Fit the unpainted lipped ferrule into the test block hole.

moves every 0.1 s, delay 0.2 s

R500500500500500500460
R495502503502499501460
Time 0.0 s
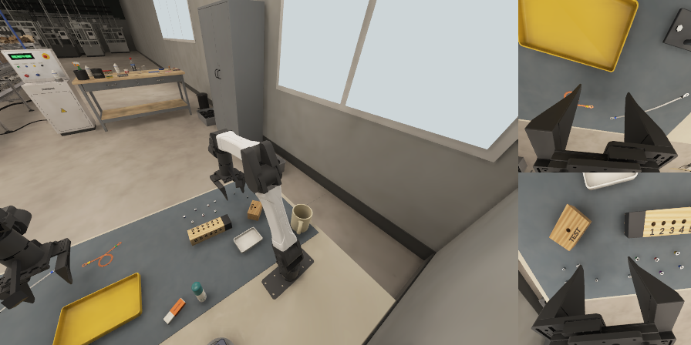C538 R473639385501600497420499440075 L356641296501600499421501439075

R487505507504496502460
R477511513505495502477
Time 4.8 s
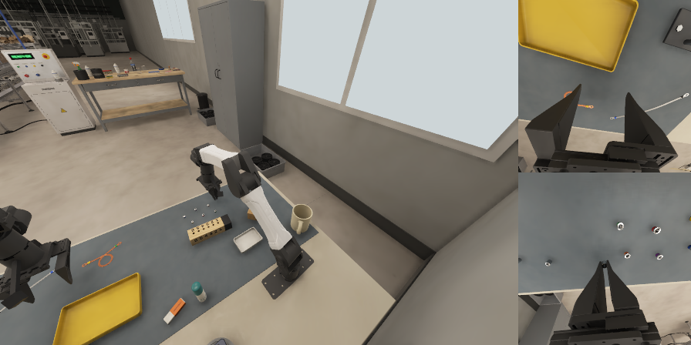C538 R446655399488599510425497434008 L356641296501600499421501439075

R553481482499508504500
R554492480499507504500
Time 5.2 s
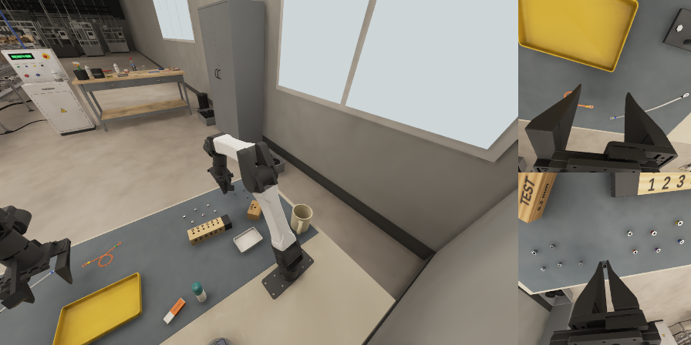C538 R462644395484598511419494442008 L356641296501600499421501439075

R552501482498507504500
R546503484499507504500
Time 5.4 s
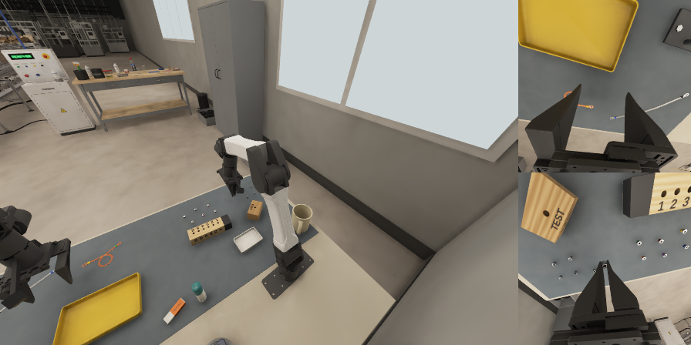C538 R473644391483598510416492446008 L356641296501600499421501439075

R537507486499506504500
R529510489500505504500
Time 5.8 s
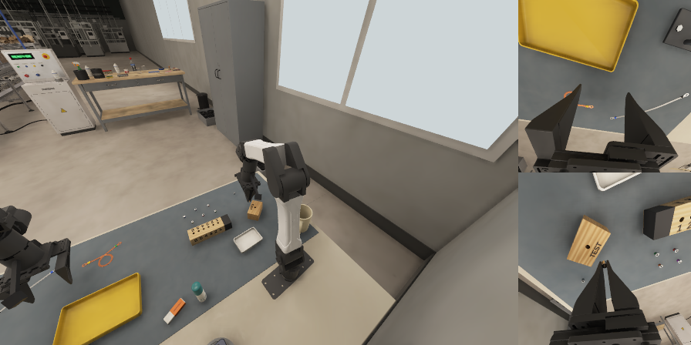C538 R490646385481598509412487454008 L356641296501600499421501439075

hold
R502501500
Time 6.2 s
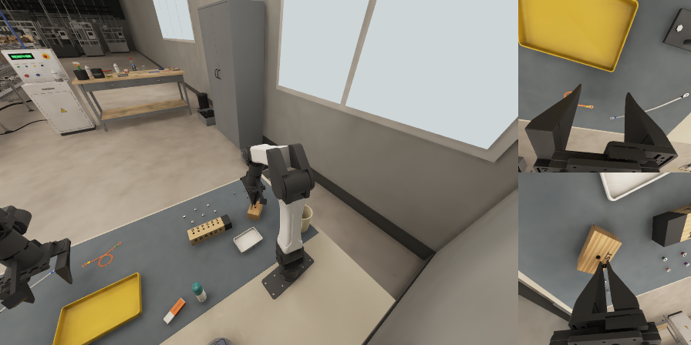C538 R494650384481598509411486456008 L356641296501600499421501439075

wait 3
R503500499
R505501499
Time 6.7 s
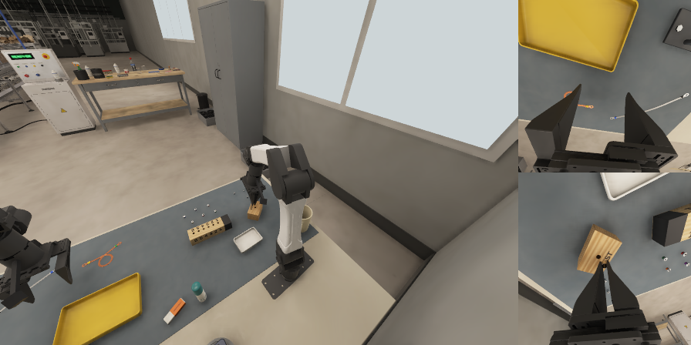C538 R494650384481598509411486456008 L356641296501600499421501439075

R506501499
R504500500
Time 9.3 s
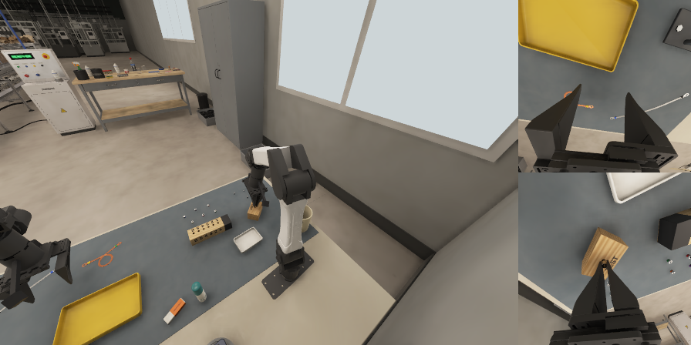C538 R495653383481598509411487456008 L356641296501600499421501439075

R500506499500500501500
R499507498
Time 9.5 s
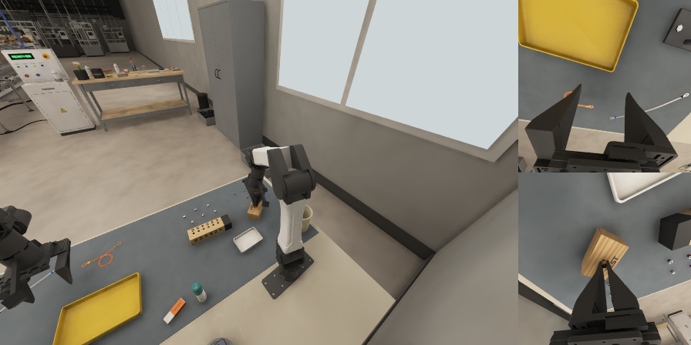C538 R495653384481598509411487456008 L356641296501600499421501439075

hold
hold
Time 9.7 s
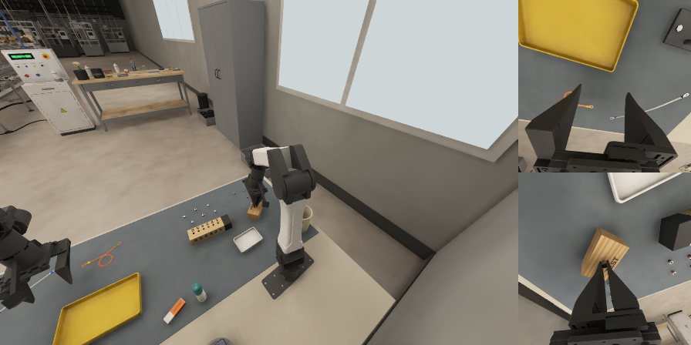C538 R496653384481598510411487456008 L356641296501600499421501439075

R500505499500500501512
hold
R501506499
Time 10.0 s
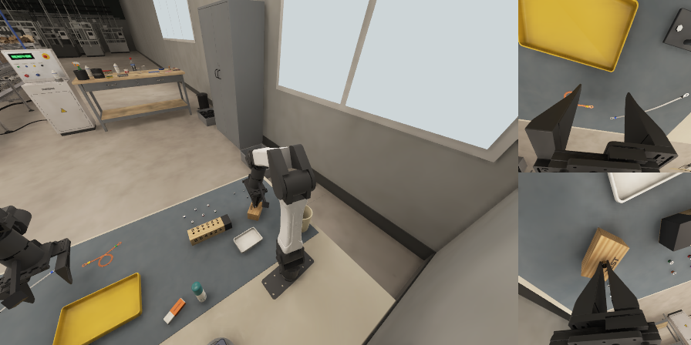C538 R496654384480598510411487456008 L356641296501600499421501439075

hold
R503500501501500499505
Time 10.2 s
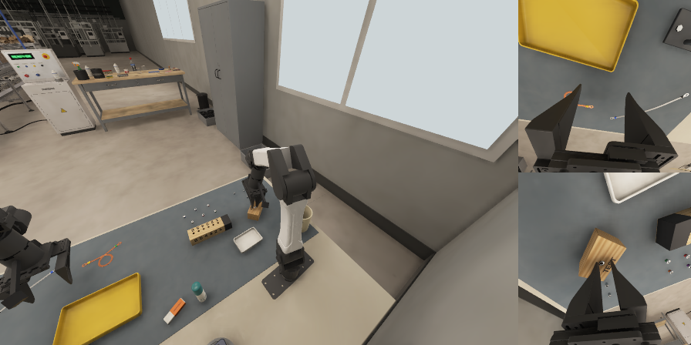C538 R495653384479597509412485456020 L356641296501600499421501439075

R502489502
R503477501502500499508
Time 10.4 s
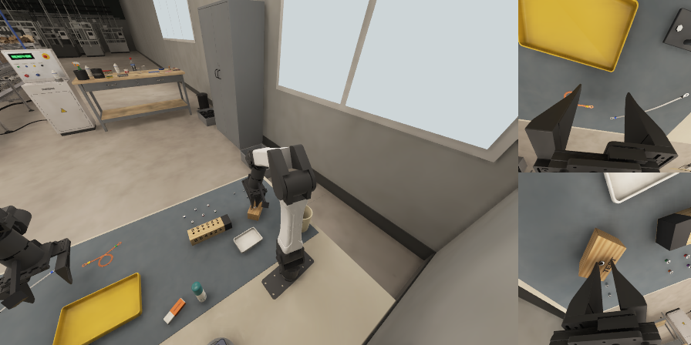C538 R495653383479597509412485456020 L356641296501600499421501439075

R505465501
R507459497504500500508
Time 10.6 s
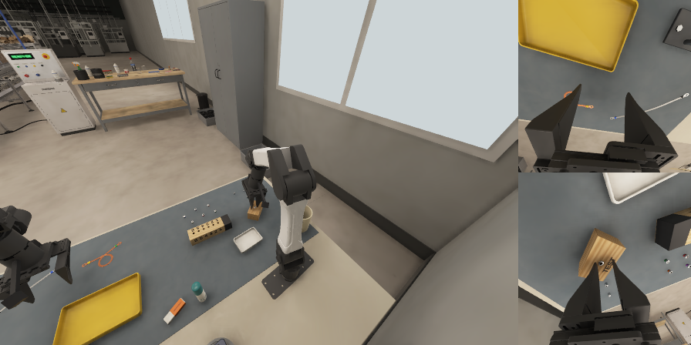C538 R495653383479597509412485456025 L356641296501600499421501439075

R510459492
R510466489503500499509
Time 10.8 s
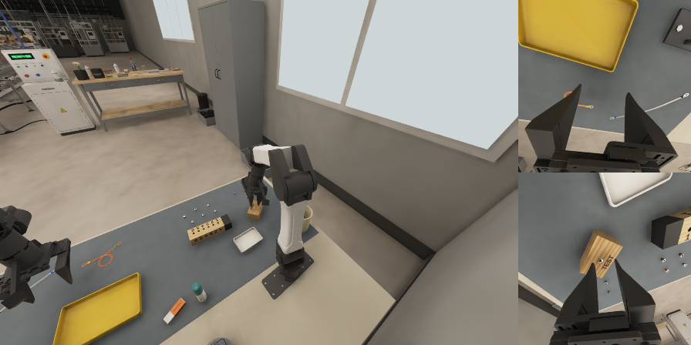C538 R495648382479597508411484456033 L356641296501600499421501439075

R508475490
R506484494
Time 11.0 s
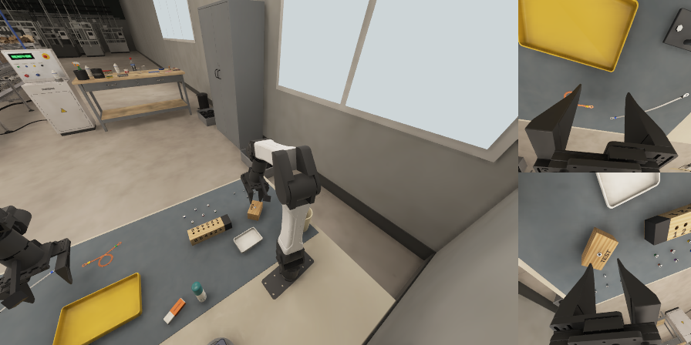C538 R497641381479597509412485456041 L356641296501600499421501439075

hold
hold
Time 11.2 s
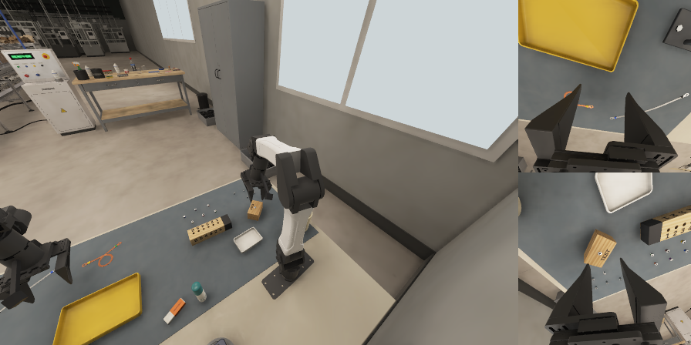C538 R498636378479597510411485456050 L356641296501600499421501439075

hold
hold
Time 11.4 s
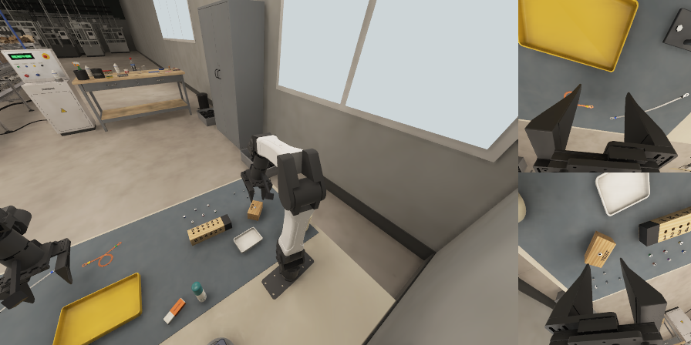C538 R498635377479597509411485456050 L356641296501600499421501439075

hold
hold
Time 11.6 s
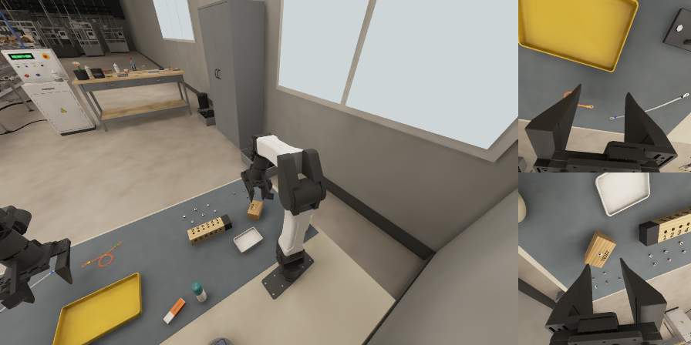C538 R498635377479597509411485456050 L356641296501600499421501439075

hold
hold
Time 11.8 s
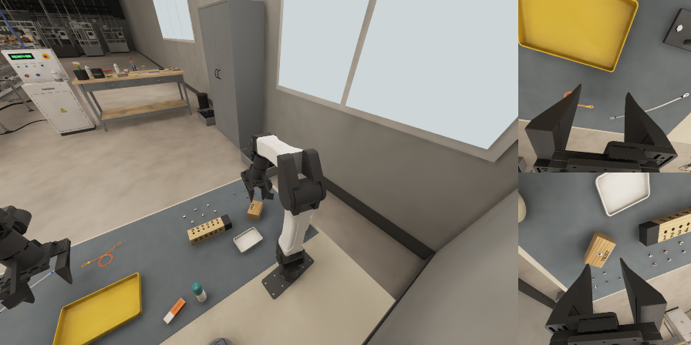C538 R498635377479597509411485456050 L356641296501600499421501439075

hold
hold
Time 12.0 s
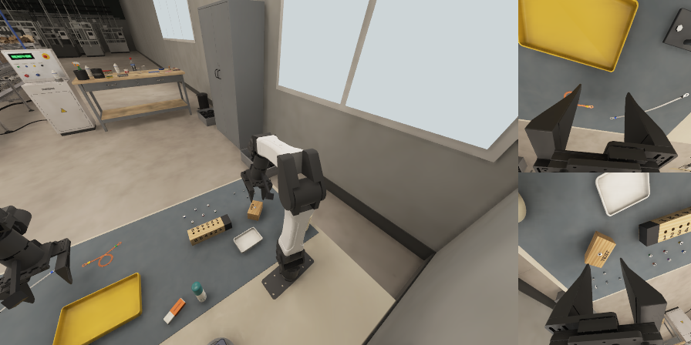C538 R498635377479597509411485456050 L356641296501600499421501439075

hold
hold
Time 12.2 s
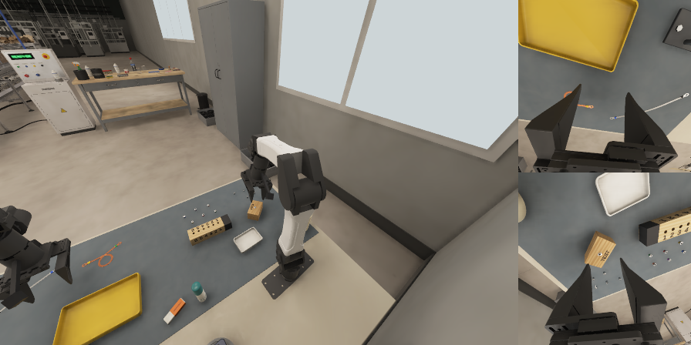C538 R498635377479597509411485456050 L356641296501600499421501439075

done
